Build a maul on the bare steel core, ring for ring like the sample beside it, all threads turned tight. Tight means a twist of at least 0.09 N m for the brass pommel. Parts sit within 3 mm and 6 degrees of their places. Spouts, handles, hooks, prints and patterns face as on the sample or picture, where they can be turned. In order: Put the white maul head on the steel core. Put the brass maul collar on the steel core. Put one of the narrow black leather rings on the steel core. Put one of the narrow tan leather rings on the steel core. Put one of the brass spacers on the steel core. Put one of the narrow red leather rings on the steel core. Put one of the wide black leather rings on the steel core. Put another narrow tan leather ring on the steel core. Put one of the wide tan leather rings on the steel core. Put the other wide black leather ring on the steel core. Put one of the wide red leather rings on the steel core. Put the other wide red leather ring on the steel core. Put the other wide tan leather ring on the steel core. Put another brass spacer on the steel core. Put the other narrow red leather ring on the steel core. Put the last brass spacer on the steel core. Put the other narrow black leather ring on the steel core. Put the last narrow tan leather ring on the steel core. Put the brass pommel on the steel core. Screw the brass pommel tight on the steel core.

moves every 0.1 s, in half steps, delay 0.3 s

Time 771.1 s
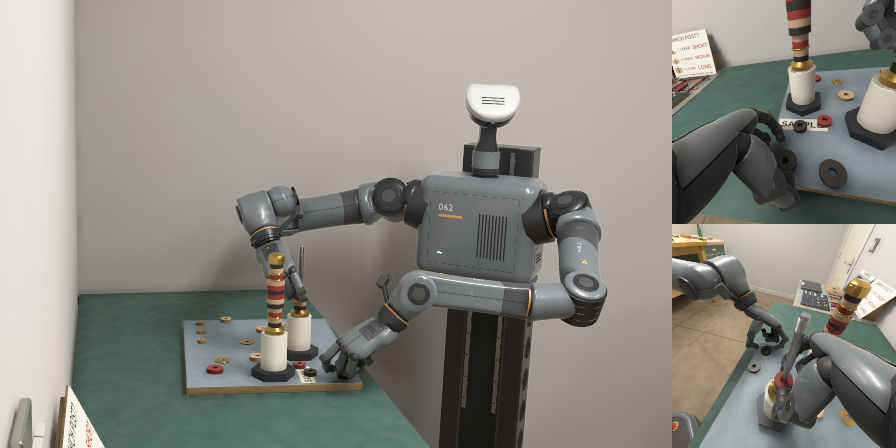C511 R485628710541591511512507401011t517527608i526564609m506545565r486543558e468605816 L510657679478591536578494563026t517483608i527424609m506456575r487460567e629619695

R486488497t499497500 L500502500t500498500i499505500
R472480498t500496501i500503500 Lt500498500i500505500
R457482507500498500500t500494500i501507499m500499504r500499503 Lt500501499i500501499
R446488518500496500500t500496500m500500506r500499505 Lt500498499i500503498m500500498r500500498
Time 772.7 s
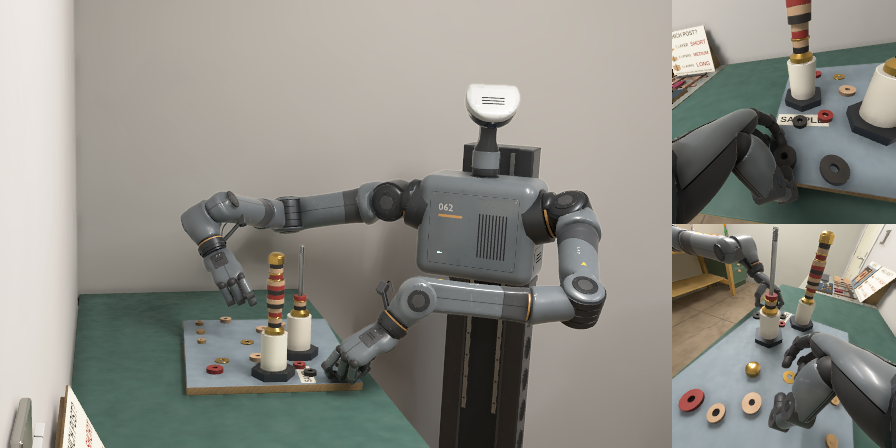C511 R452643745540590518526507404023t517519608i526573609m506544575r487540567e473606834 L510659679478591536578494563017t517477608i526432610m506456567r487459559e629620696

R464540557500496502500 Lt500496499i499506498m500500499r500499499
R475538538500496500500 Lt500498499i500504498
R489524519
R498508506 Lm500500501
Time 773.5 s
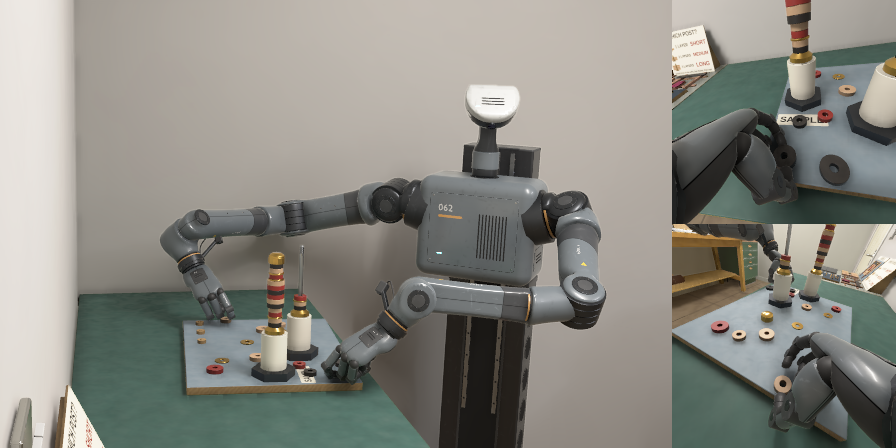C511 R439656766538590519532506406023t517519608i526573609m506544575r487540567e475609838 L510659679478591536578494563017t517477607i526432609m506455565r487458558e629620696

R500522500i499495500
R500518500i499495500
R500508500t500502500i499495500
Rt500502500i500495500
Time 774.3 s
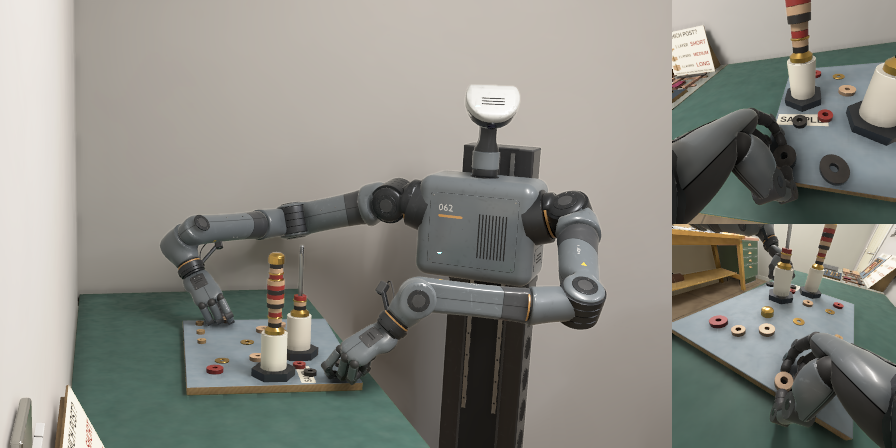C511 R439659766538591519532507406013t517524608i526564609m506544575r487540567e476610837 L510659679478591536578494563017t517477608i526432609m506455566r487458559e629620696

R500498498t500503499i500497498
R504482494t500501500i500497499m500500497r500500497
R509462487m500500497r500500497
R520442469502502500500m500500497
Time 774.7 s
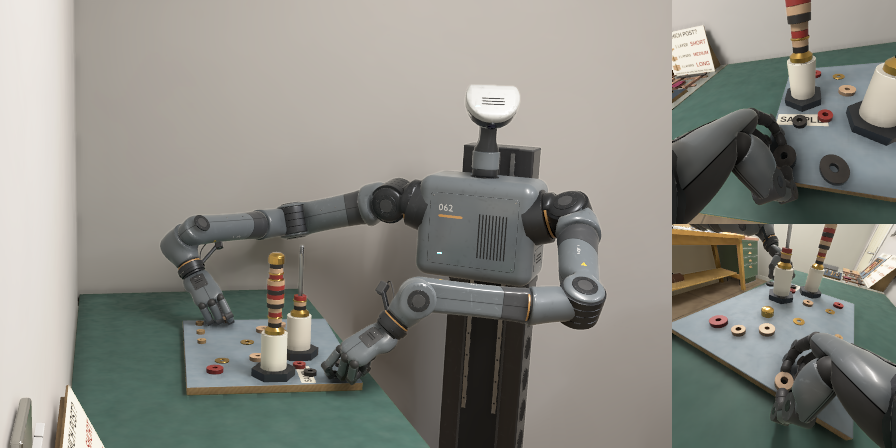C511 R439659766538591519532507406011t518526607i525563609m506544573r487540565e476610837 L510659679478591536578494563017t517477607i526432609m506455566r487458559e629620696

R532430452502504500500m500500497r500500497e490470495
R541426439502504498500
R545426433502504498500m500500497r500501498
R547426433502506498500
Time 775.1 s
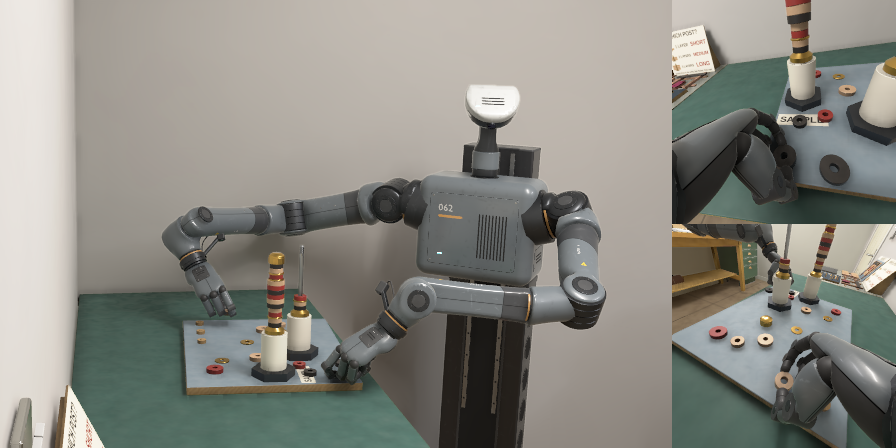C511 R443650761538590520531507405012t517526608i525564609m506544569r487540562e474606837 L510659679478591536578494563017t517477607i526432609m506455566r487458559e629620696

R547424435502506498500
R547422437502506500500
R547422439500506500500
R547422439498508500500r500501499e488472471
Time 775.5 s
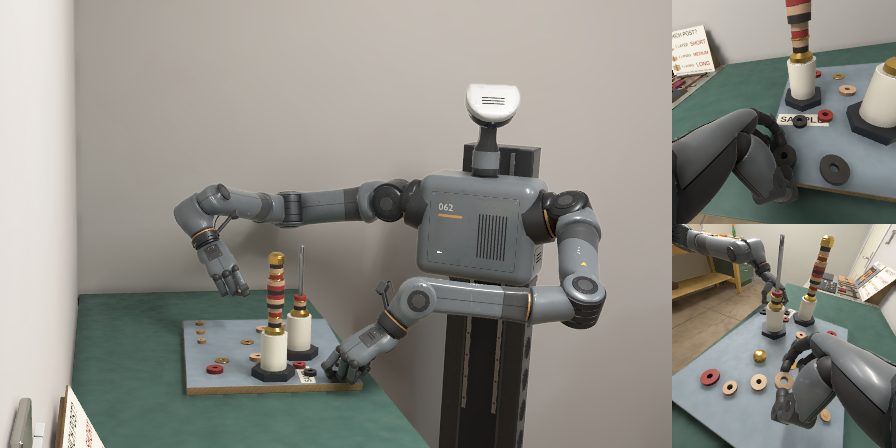C511 R454631745540590520528509404012t517526608i525564609m506544566r487541559e471601832 L510659679478591536578494563017t517477607i526432609m506455566r487458559e629620696

R547422439498508500500e488470467
R549422440498508500500e489472461
R553424440496510500500
R557428442496510500500t501501499
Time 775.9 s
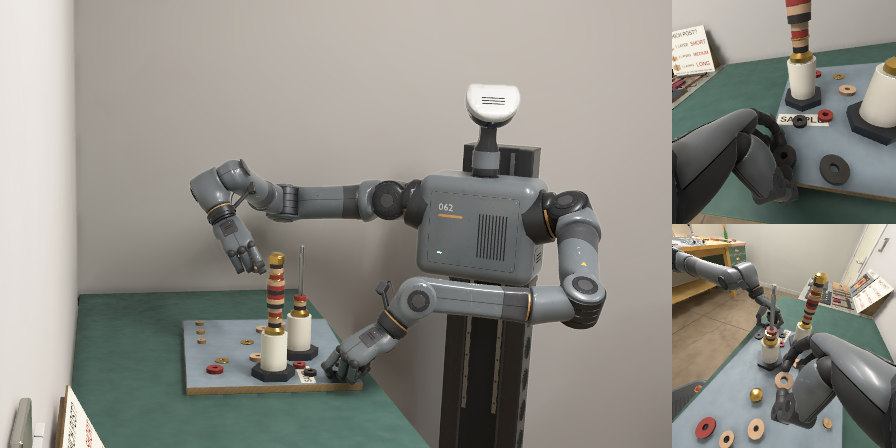C511 R463616733540590519523510403012t517526608i525564609m506544566r487542559e468594825 L510659679478591536578494563017t517477607i526432609m506455566r487458559e629620696

R561434442496508500500t501502498i500496498m500500499r500500499
R560450446496508502500
R558468452498508502500t500501499i500497499
R538496469t500502499i500496498
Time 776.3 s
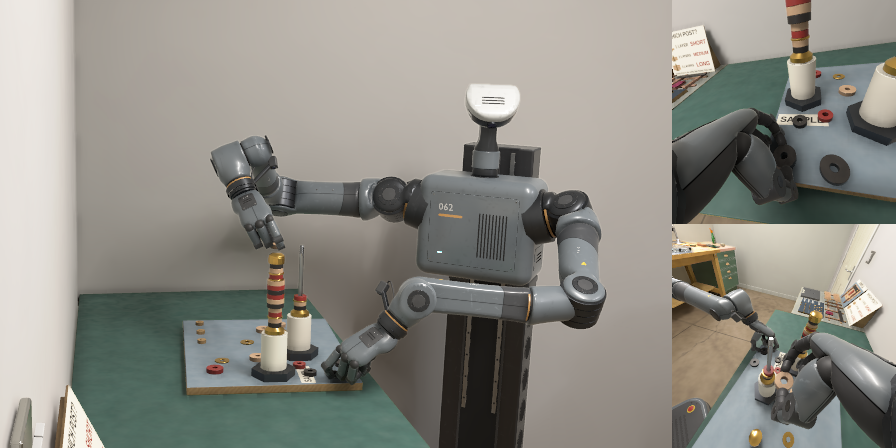C511 R474600720541590514517508402012t517526608i525564609m506544566r487542558e466590815 L510659679478591536578494563017t517477607i526432609m506455566r487458559e629620696

R519520485498502500500t500501500i500497499m500501499
R504520496
Rm500500501
R500500500t500500499r500500501
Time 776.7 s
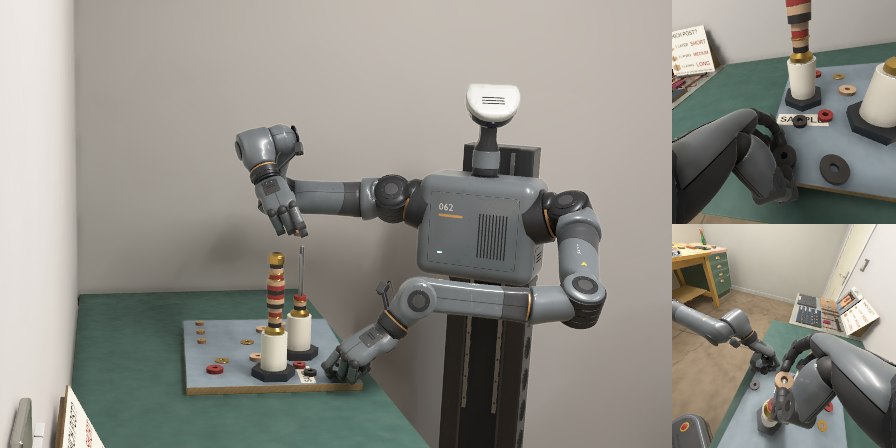C511 R485595711540591512513507401011t517526607i525564609m506544565r487542557e466591810 L510659679478591536578494563017t517477607i526432609m506455566r487458559e629620696

hold
hold
R500504500t500503499i499495498
R500510500
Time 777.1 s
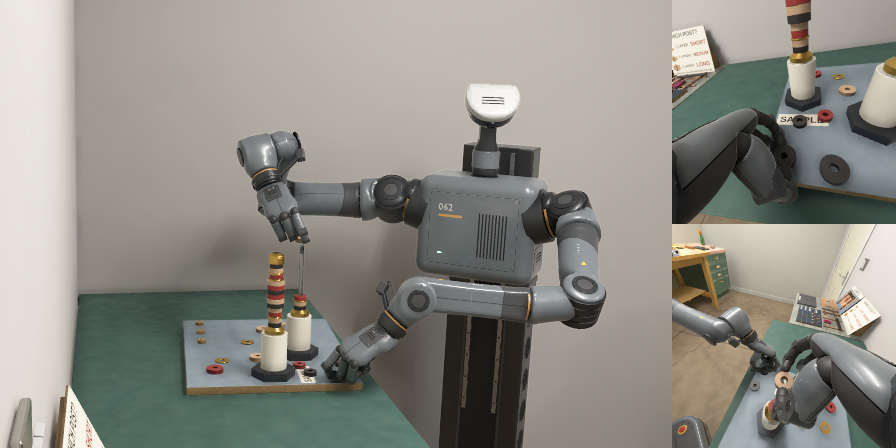C511 R485597711541591511512507401012t517526607i526564609m506545566r487542558e466591810 L510659679478591536578494563017t517477607i526432609m506455566r487458559e629620696

R500514500
R500516500
R500524500
R500534500
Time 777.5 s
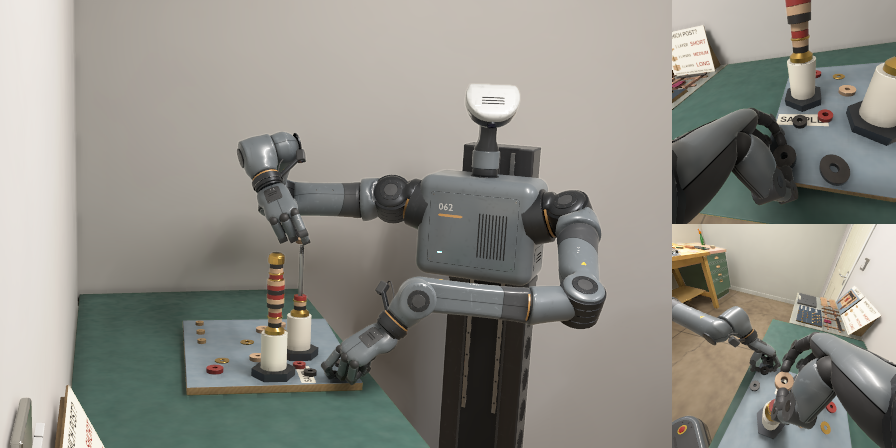C511 R485599711541591511512507401011t517526607i525564609m506544566r487542558e466592811 L510659679478591536578494563017t517477607i526432609m506455566r487458559e629620696

R500558500
R500578500
R500584500e504522524
R502580500
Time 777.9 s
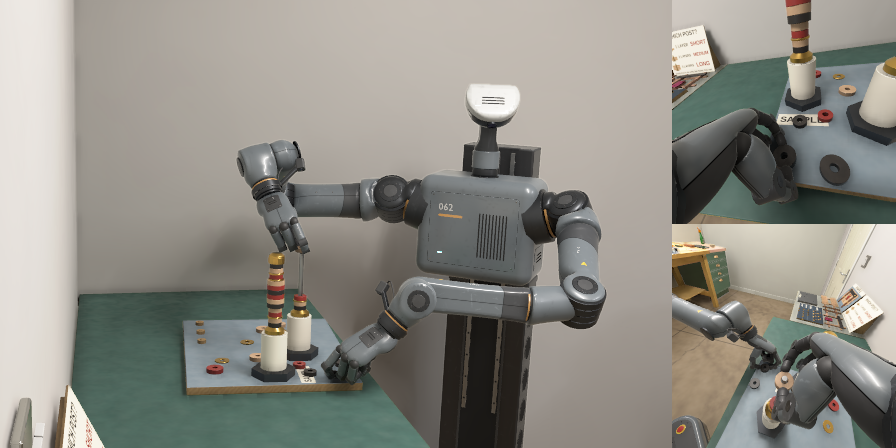C511 R485605710541591511512507401011t517526607i525564609m506544566r487542558e466594813 L510659679478591536578494563017t517477607i526432609m506455566r487458559e629620696

R502558500
R500536500 Lt500499500
R500516500
hold
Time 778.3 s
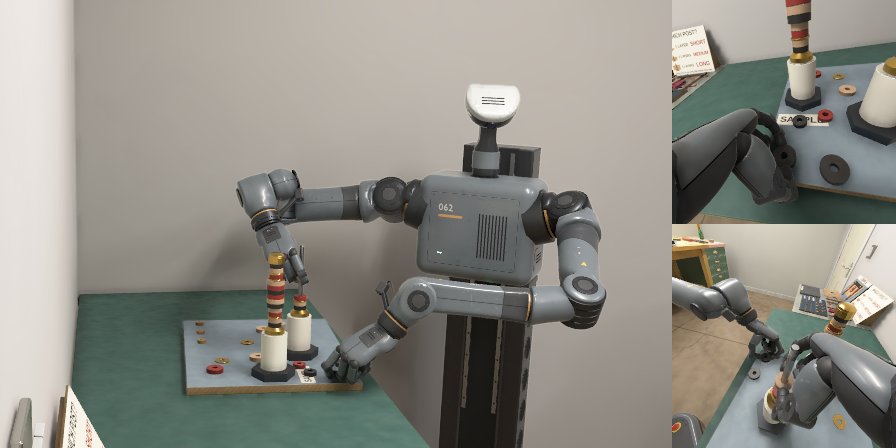C511 R485623710541591511512507401011t517526607i525564609m506544566r487542558e467599816 L510659679478591536578494563017t517477607i526432609m506455566r487458559e629620696

hold
R500500500t501501500i500496499 L500484502
Ri500499500 L496462506e499480490
Rt500499500i500501500 L489436513
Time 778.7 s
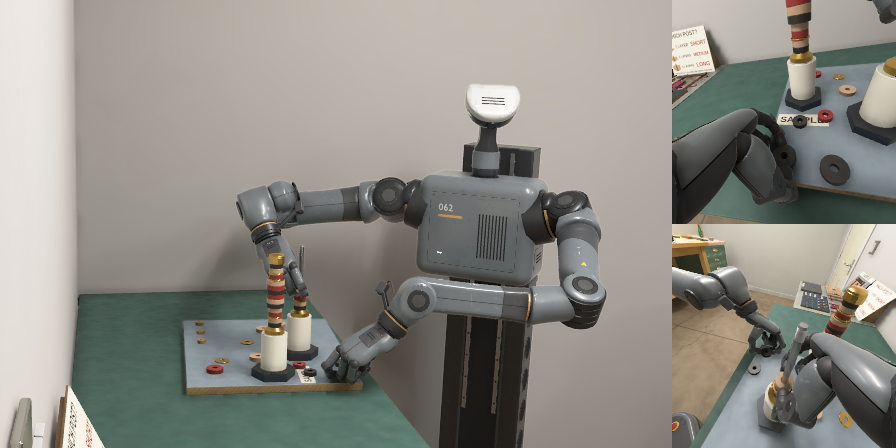C511 R485626710541591511512507401011t517526607i525564609m506544566r487542558e467600816 L510659679478591536578494563017t517477608i526432609m506455566r487458559e629620696

R498496502 L482420521
R486488499t499497500i500502499 L474410530
R470482498t500497500i500502500 L469408536
R457490507t500494500i501507500m500500501r500499501 L469408536
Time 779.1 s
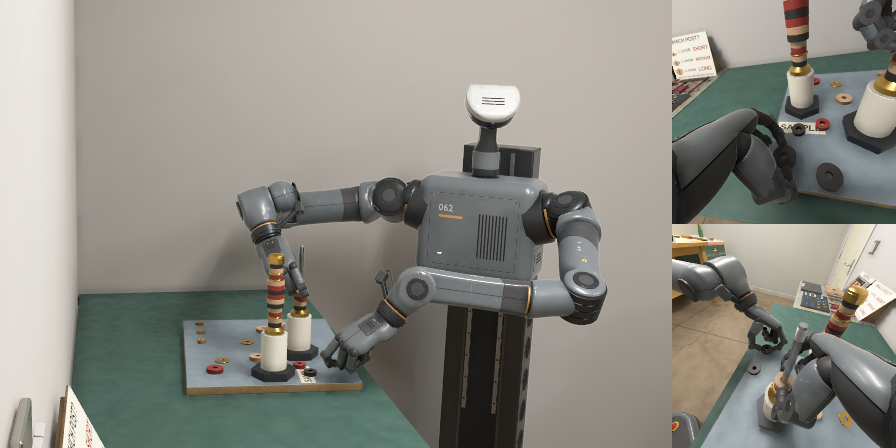C511 R485626710541591511512507401012t517526608i526565610m506544566r487542558e467600816 L508649681478591536578494563017t517477608i526432609m506455566r487458559e627615693

R450502520498500498500t500491501i501511500m500499505r500499504 L469408536t501498499
R453524543498498498500t500493500m500499507r500499505 L471406536e462450495
R459544561500496498500m500500506r500499505 L473404534e462446497
R470558572502494496500i500501500m500500504r500499504 L473406534e460446501
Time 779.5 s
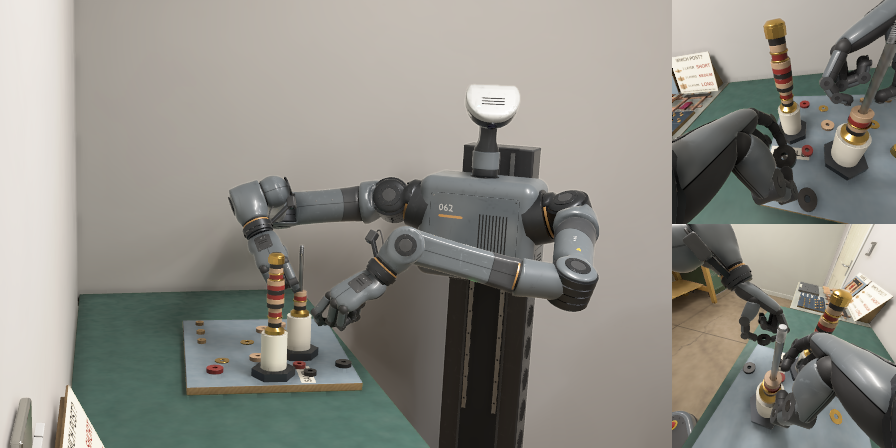C511 R478624711541591511512506401020t517521608i526570609m506544566r487542559e467599817 L502629688478591536578494563017t517477608i526432609m506455566r487458559e619607692

R480564577504494496500r500499503 L471408536
R482564577504492496500m500500502r500500502 L467414544
R480564577502492498500 L462424549
R476562578502494498500 L460446551
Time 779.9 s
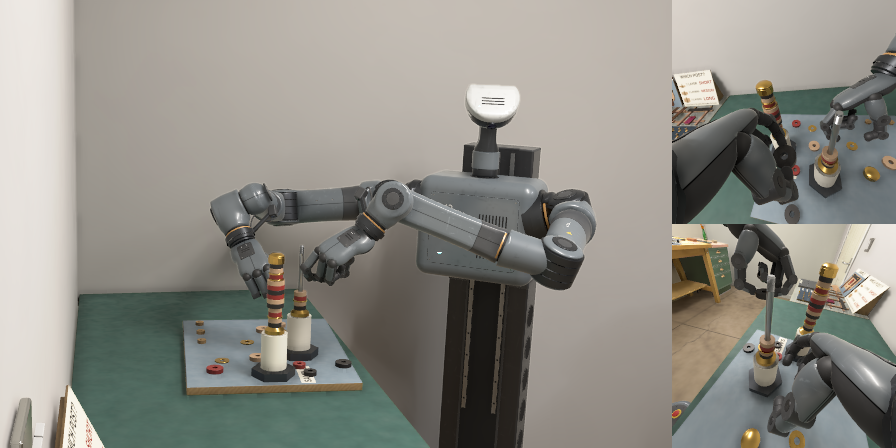C511 R470634725543590512516506401028t517515608i527577609m506544573r487540565e470600829 L496609696478590536578494563017t517477608i526432609m506455566r487458559e611595693

R476558576502494498500 L462474547
R481554559502494498500e514510527 L476502530
R489548537502496498500e509508515 L489520513
R497528516 L498518502
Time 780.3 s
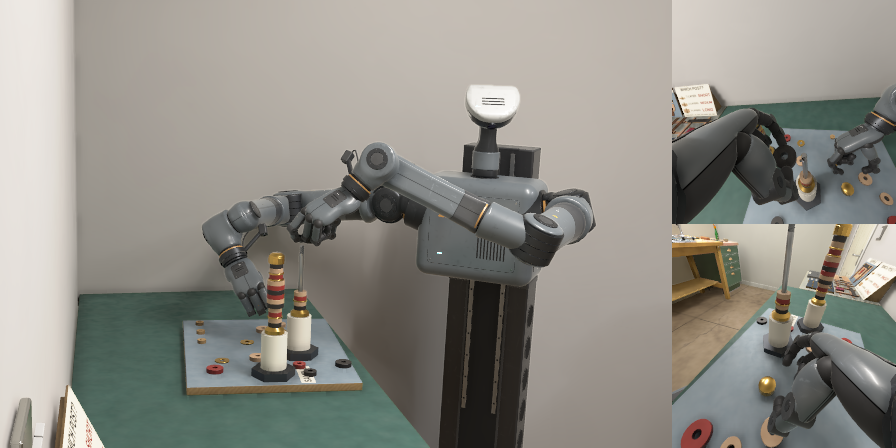C511 R465648742543589516521507402028t517515608i527577609m506544575r487540566e475603840 L488594707478590536578494563017t517477608i526432609m506455566r487458559e600587697

R500510502
L502500500
hold
R500502500t501503500i500497500 L500502500
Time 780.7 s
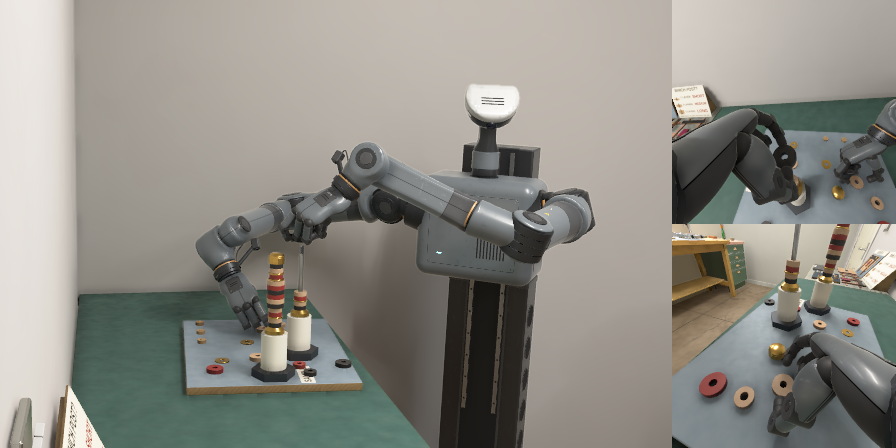C511 R463656749544588517523508403028t517515608i527577609m506544575r487540566e476604842 L485597710478590536578494563017t517477608i526432609m506455566r487458559e599588697

R500512500t501505500i500495500 L500504498
R502520500i499495500 L500508498
R500516500t500504500i500495500 L500514500
R500508500t500503500i500495500 L502518502
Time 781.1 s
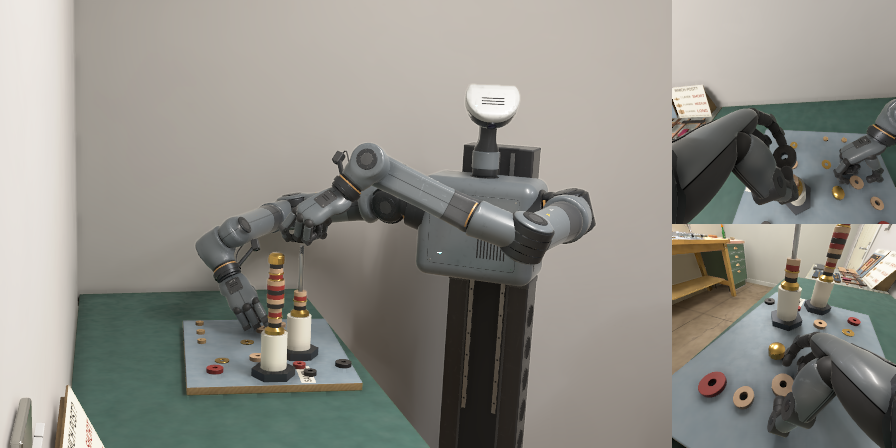C511 R463657749544588518523508403025t517518608i526574609m506544575r487540566e476605841 L485597710478590536578494563017t517477608i526432609m506455566r487458559e600589697

Ri500495500 L502522500
Rt500502500i500495500 L500530498
Rt500500499i500498499 L500552500
Rt500503499i500496498m500500497r500500498 L500572502
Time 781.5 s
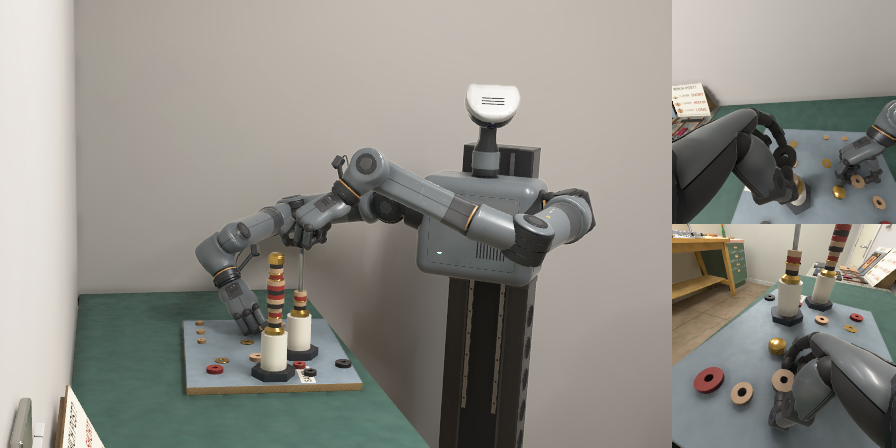C511 R463659749544588517523508403019t518521608i526569609m506544575r487540566e476606841 L485601710478590536578494563017t517477608i526432609m506455566r487458559e600591697

Rt501506498i500494497r500500497 L500576500
Ri500495498m500500497 L500572500e512530499
Ri499494498m500500497r500500497 L500554500
Rt500504499m500500497r500500497 L502532500
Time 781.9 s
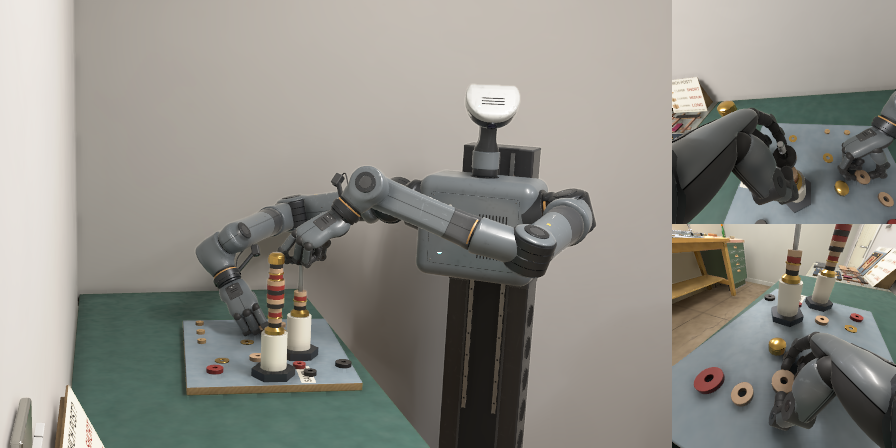C511 R463659749544588518523508403017t517522607i526567609m506544573r487541565e476606841 L485613710478590536578494563017t517477608i526432609m506455566r487458559e602599697

Rm500500497 L502514502
Rt500502500i500495499m500500497r500500497
Rm500500497
Rm500500497r500501498
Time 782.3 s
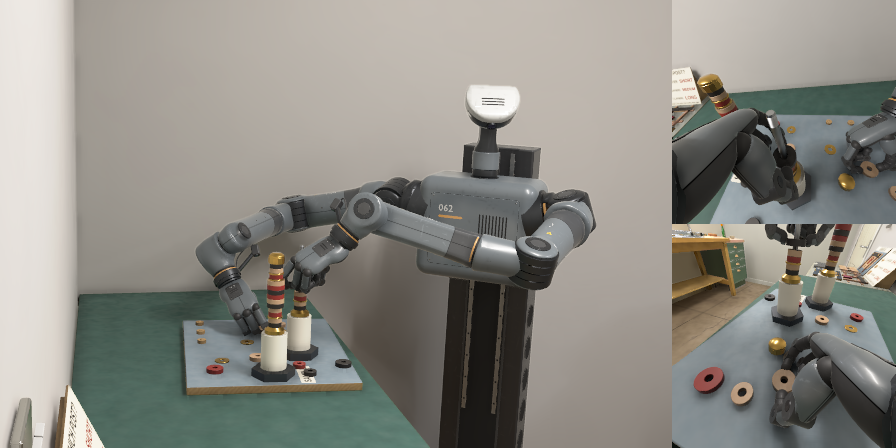C511 R463659749544588518523508403016t517523607i526568609m506544570r487541562e476606841 L485623710478590536578494563017t517477608i526432609m506455566r487458559e604602697

R500498500i500494498m500501498 Lt500498499i500503500
R500484498t501503499i500493497m500501498r500501498 L500500500t500499500i500501500
R503464492i500494498r500501498 Lt500501500i500499500
R508440477t501502499i500495498r500501499 Lt500502500
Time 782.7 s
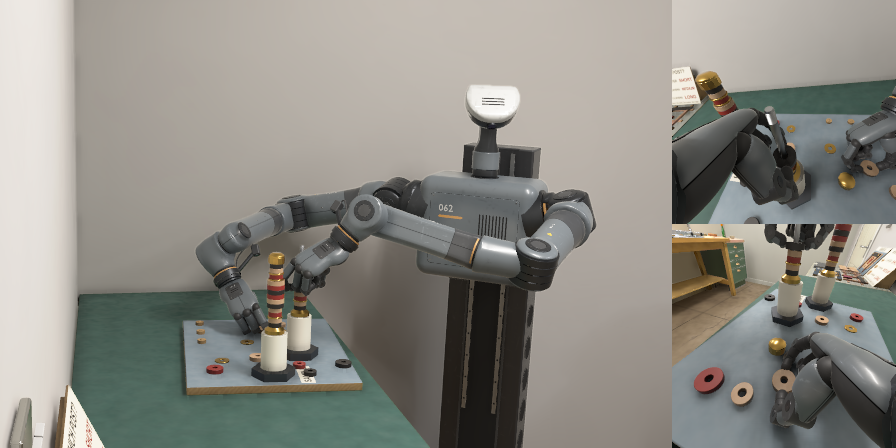C511 R463659749544588518523508403016t517523608i526568610m506544566r487541559e476606841 L485623710478590536578494563017t517477608i526432609m506455566r487458559e604602697

R513422459502498498500e482470473 L502496496t500503500i500498500
R518414447m500500501r500500501 L509488487t500503500i500498500
R520414443 L516482475t500505500i500494500m500500501r500501501
R522412446 L529488466i500494500m500501505r500501504
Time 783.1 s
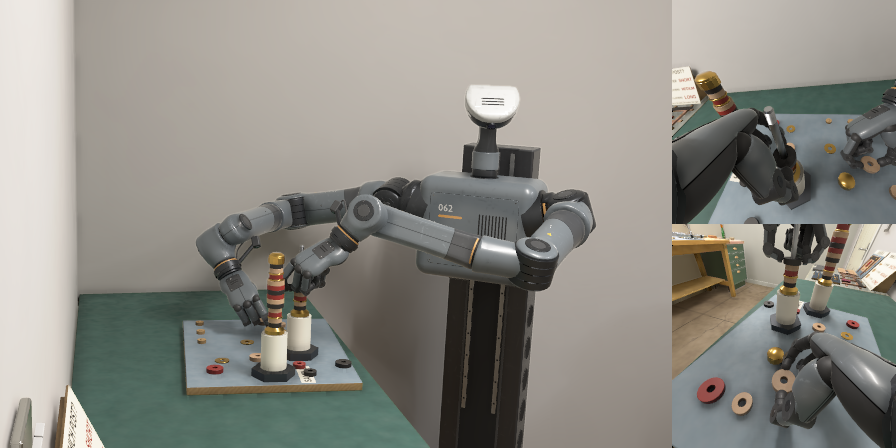C511 R465647744544588518524508403017t517523608i526568609m506545565r487542557e474602838 L485623710478590536578494563020t517479608i526430609m506455566r487458559e604602697

R520408447 L539504463m500500506r500502506
R518406451 L547534467m500500506r500501505
R515406455498502500500e487474459 L550562472m500500505r500501504
R515406457e489474461 L550580478
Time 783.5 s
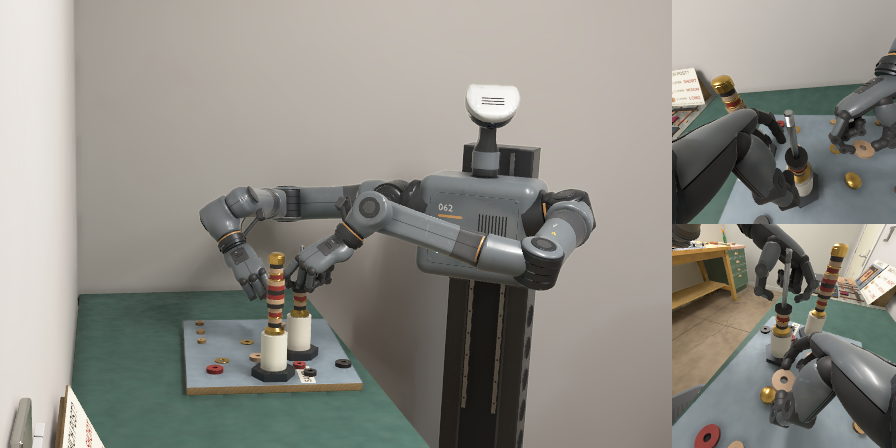C511 R468630734544588519524509403017t517523608i526568609m506545565r487542558e470596829 L490621704478590536578494563027t517484608i527424609m506456568r487459561e609602694

R517404459496502498500 L547586484r500500502
R530410454 L547590488
R542422451498502500500 L545588487
R552446452500500502500 L533578488
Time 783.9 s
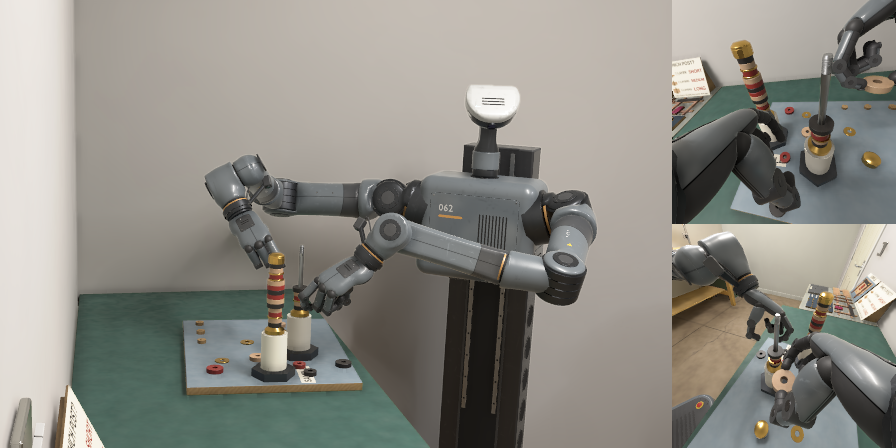C511 R472609724545588518523508403017t517523608i526568609m506545566r487542558e467591819 L500635698478590536578494563028t517484608i527423609m506456574r487460566e621611693

R553472458 L521560494
R536500473 L510534499e510508503
R517518487500500500500 L502510500
R506518496
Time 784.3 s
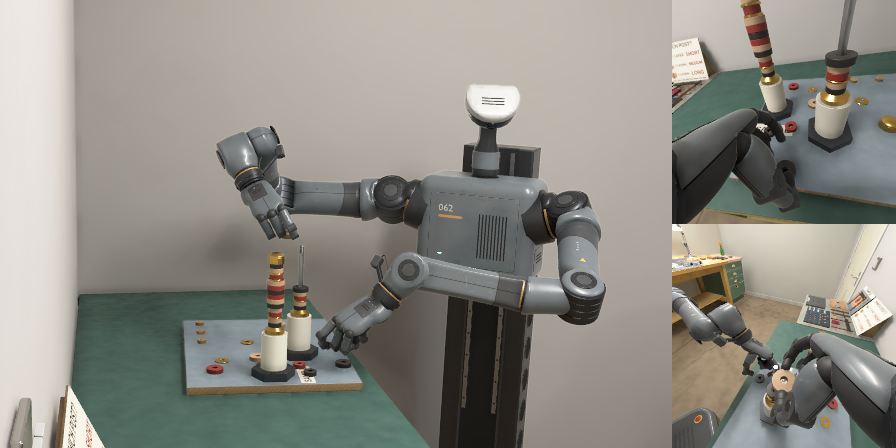C511 R483595712544588517523507403017t517523608i526568609m506545566r487542558e466590807 L509654695478590536578494563028t517484608i527423609m506456575r487460567e630620695

hold
hold
hold
R500504500
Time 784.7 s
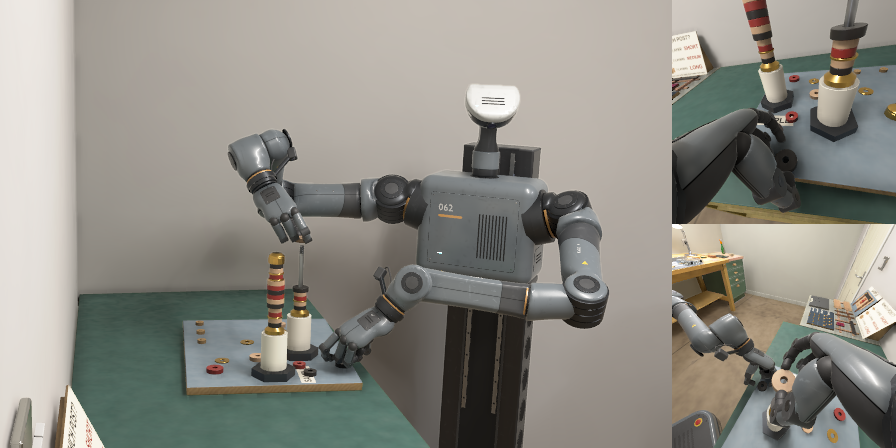C511 R485597711544588517523508403017t517523608i526568609m506545566r487542558e466592806 L509656695478591536578494563028t517484608i527423609m506456575r487460567e630620695

R498508500
R500512500
R500516500
R500522500 L500500500
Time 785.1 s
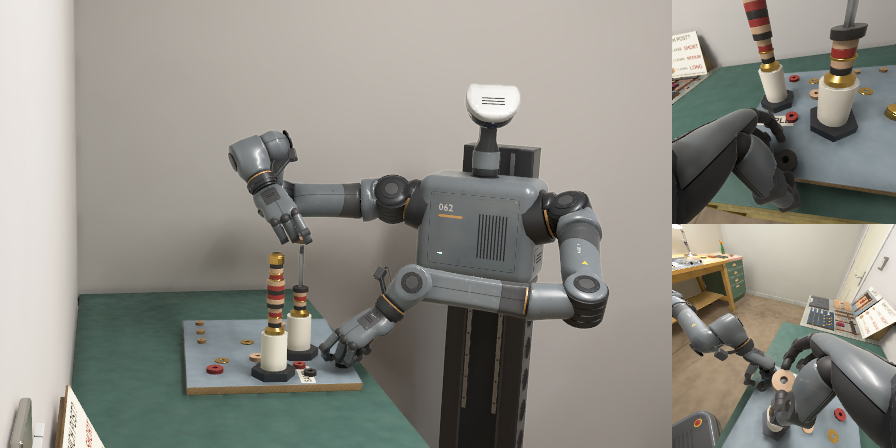C511 R485598711544588517523507403017t517523608i526568609m506545566r487542558e466592807 L509656695478591536578494563028t517484608i527423609m506456575r487460567e630620695

R500528500
R500546502
R502564502
R502570500
